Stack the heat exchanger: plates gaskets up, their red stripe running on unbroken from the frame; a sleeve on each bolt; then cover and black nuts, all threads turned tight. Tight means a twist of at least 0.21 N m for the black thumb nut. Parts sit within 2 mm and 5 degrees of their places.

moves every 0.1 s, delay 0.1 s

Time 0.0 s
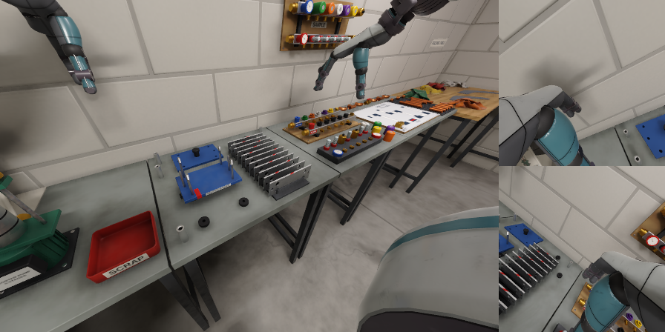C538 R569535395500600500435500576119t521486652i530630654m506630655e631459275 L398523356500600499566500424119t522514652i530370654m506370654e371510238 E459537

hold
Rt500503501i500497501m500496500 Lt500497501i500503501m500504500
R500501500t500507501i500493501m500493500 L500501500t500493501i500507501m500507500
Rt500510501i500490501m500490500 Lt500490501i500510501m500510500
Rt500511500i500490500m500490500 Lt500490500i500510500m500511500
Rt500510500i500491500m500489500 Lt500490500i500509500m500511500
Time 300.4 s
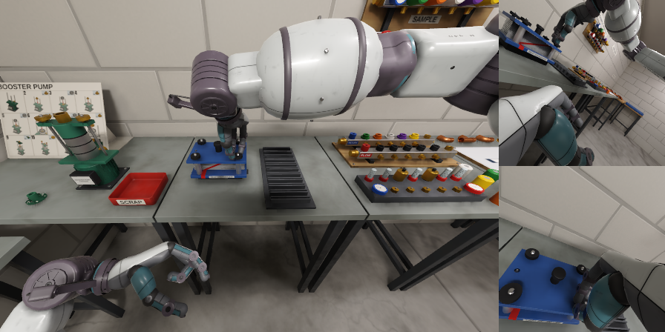C538 R484574359500600503534497594008t524542651i532559650m510581658e590509315 L464611277582535456448514415029t522476653i522408654m509446593e379639178 E499537

Ri499495499m498472489
Rt500512496i499497499m500483494
Rt500502499i500500499m500497499
Rt500499500i500501500m499500500
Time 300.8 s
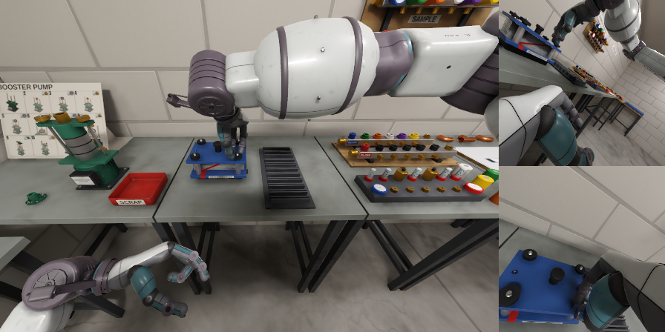C538 R484573359500600504536497593008t524542651i532558651m511581659e589509315 L464611277582535456448514415029t522476653i522408654m509446593e378639178 E499537

Ri500501500m499500500
R509504498499494499500t500499500i500501500m500500499
R509504499499477499500i499502500m500500499e528504490
R509504499499462499500t499496500i499504500m500503499e542508484
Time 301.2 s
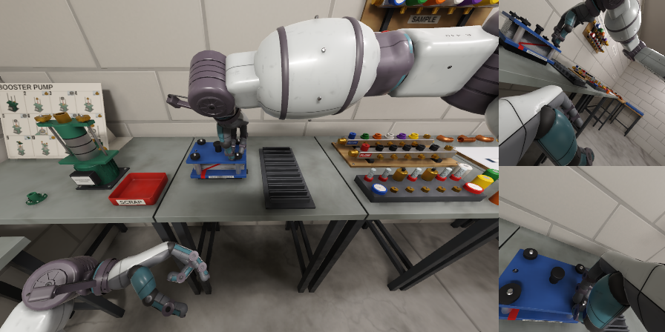C538 R484573359500600504532497595012t525540651i533560651m510584659e590509315 L464611278582535456449514415029t522476653i522408654m509446593e379639178 E499537

R509504499500456499500t498489501i500516502m499506497e546515482
R509504500500456499500t497483502i501522502m499506497e544519482
R508504502500457500500t498488501i498527501e540519482
R505504503499458501500t499495501i499525501m500500499e529509484
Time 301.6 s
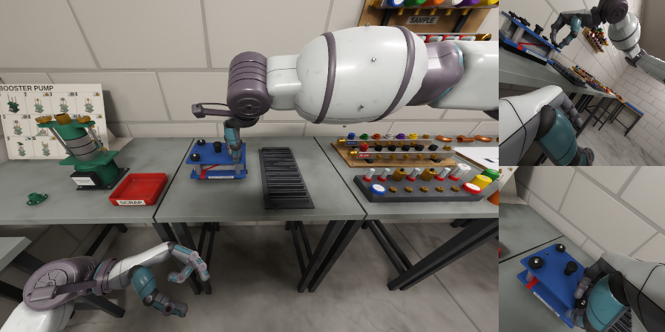C537 R485574359500600503465497593037t523527653i534579653m509590656e610516307 L464612278582536456449514415029t522476653i522408654m509446593e378639179 E499537

R501501502499461501500t499501500i499510501e521506488
R499499500500464501500t499503500i501497501
R500500500500474501500i501493501
Ri501494501
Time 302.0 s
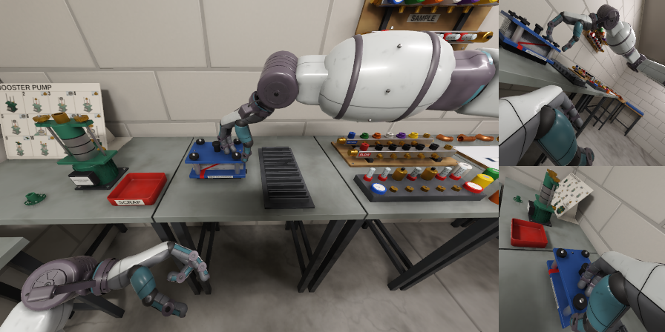C538 R486574359499600502424498565045t522526653i533594654m509589655e615518304 L464611277582536456449514415029t522476653i522408654m509446593e378639178 E499537

hold
hold
hold
hold
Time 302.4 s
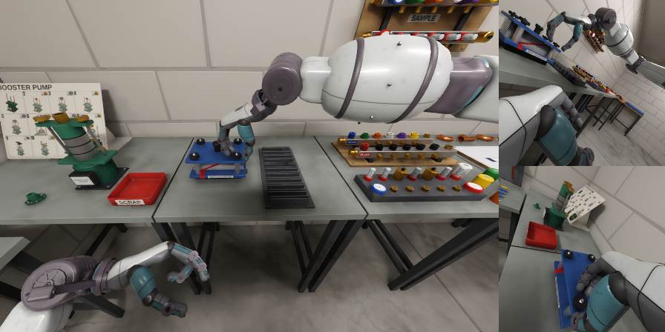C538 R486574359498600502418497557041t521527653i534588655m509589655e616520304 L464611277582536456448514415029t522476653i522408654m509446593e378639178 E499537

hold
R500501500
R499501500
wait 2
Rt500499501i500498500m500499500
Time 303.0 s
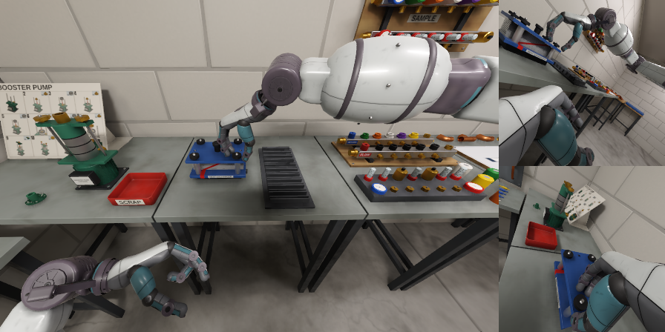C538 R486574359498600502418497557041t521527653i534588655m509589655e616520304 L464611277582536456448514415029t522476653i522408654m509446593e378639178 E499537

R500501500t500502501i500495500m500495500
R500502500t500504500i500494499m500494499
Rt500506500i500494500m500494500
Rt500506500i500494500m500494500
Rm500495500
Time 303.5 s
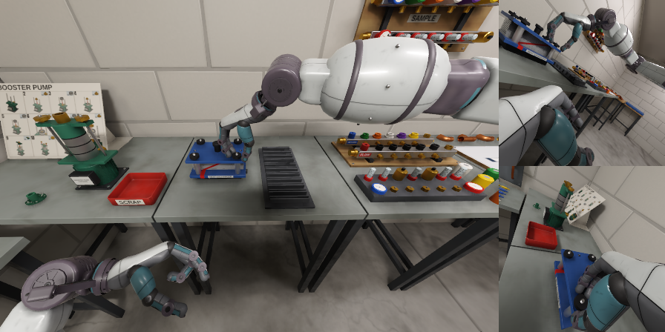C538 R486575359498600502418497557032t521530653i534582655m509583654e616520304 L464611277582536456448514415029t522476653i522408654m509446593e378639178 E499537

Rt500500499i500494500m500494500
Rt500503499i499498499m500499499
Rt501513497i499494498m499495498
R500501500t502525494i498490497m499491496
R500500500500502500500t503531491i498486496m499487495
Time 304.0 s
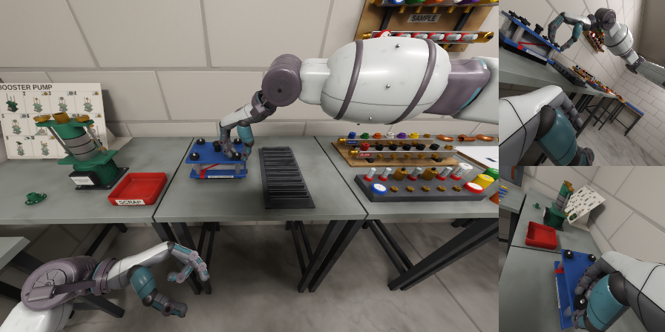C538 R486575359498600502418497557027t521531653i534578655m509578654e616520304 L464611277582536456448514415029t522476653i522408654m509446593e378639178 E499537

R500501500500514500500e499498501
R499501500500527500500t504532490i498485495m500487494e495508504
R499501500500534500500
R500501500500539500500t511531490i497488496m499486494
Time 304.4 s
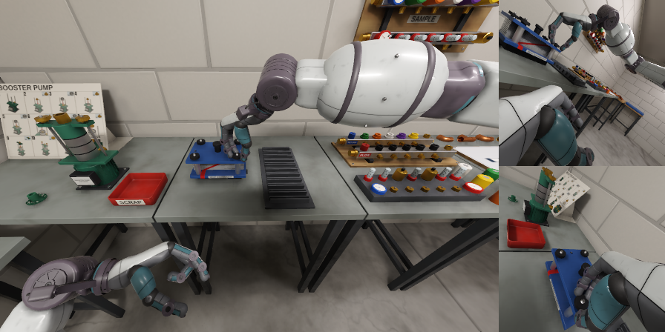C538 R485575359498600502441498581019t515537652i535574654m510579654e613522306 L464611278582536456448514415029t522476653i522408654m509446593e378639178 E499537

R501501500501542499500t509526492
R500501501501545499500
R501501501500547499500e456483519
R500501500500547499500
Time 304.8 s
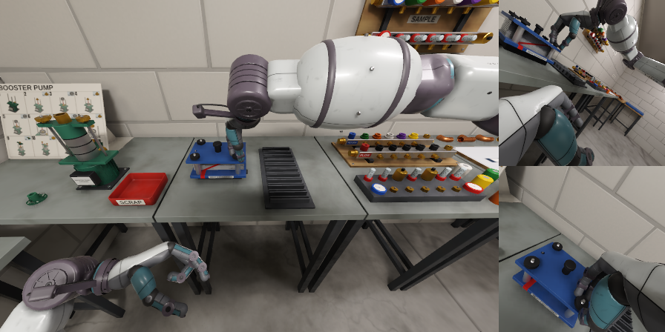C538 R485575359499600503502497600016t510539651i534575654m509576654e600517312 L464611278582536456448514415029t522476653i522408654m509446593e378639178 E499537

R499501499500547498500t516524493i497488496e447483518
R498501499499547498500i497486495m500490496e441467512
R497501499499543498500i497487496e443454504
R497501499499527498500t520521494i497487495e462467500
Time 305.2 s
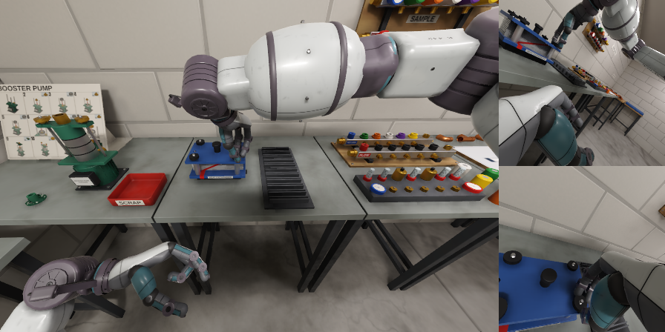C538 R486575359501600503558497581011t507542650i535575654m509573652e584510317 L464611278582536455448514415029t522476653i522408654m509446593e378639178 E499537

Rt521520494i497486494
Rt516519495i497488496m499493497
hold
R495500501t514518495i497489497
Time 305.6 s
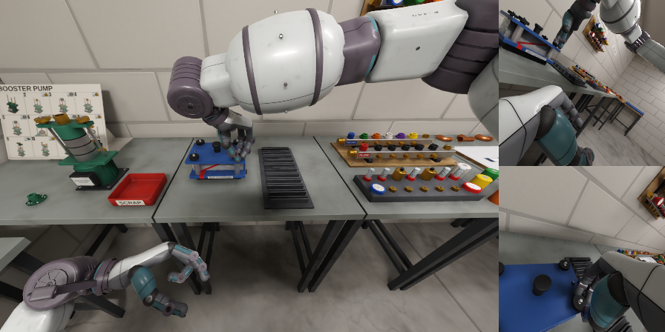C538 R486575359503600503570496572008t507545650i535575654m509571652e575501317 L464611278582536456448514415029t522476653i522408654m509446593e377639178 E499537

Rt512509498i498495498m500501499
Rt514493503i500505500m501511502
R496500501t512484503i499512500m501514502
R496497501t513483504i499512501m501515503
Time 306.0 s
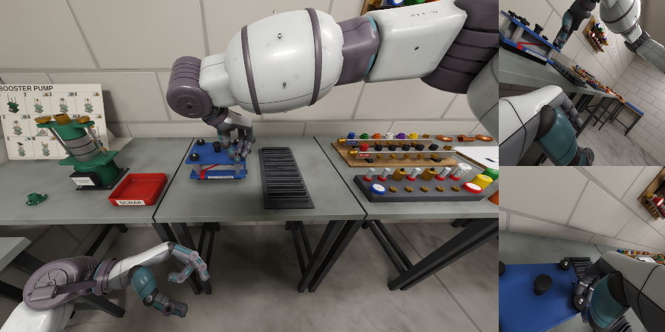C538 R486575359503600503570496571017t509541651i535579654m509577653e575501317 L464611278582536456448514415029t522476653i522408654m509446593e378639178 E499537

R496490502499498500500t511487502
R495483504500493500500t505495501m500503500
R487480509500480501500t502500500
R477482515499466501500t499502500i500499500e511495495
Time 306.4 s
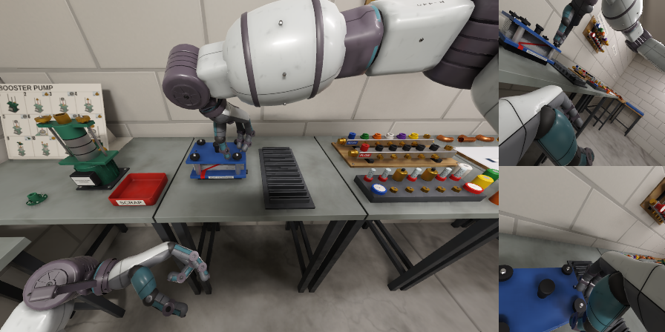C538 R484570360503600503564496577042t523526654i534589655m509588655e575500316 L464611278582536456448514415029t522476653i522408654m509446593e378639178 E499537

R471488520500457500500e516501496
R468493523500452501500e519509498
R468498523500451502500e519518501
R470498523500452502500e516522503
